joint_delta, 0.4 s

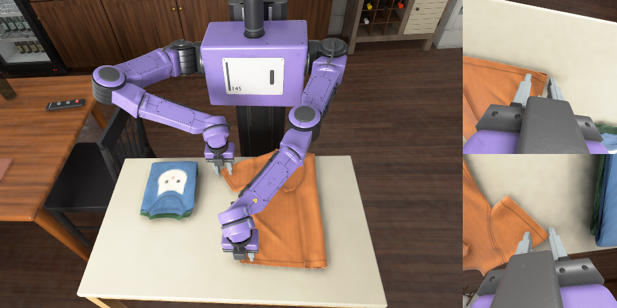R joints 109 38 58 132 -71 -75 108, 335 -96 21, 0 3 -100, 5 -100 -3, 36. L joints 83 -11 88 22 -62 -102 68, 640 9 25, 0 3 -100, 5 -100 -3, 36. Torso joints 651. Base. Camera 981 100 894, -63 -16 -76, -14 99 -9

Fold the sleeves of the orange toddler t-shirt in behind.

R488499492495480512497500 L488483490469493517479500 B500500500
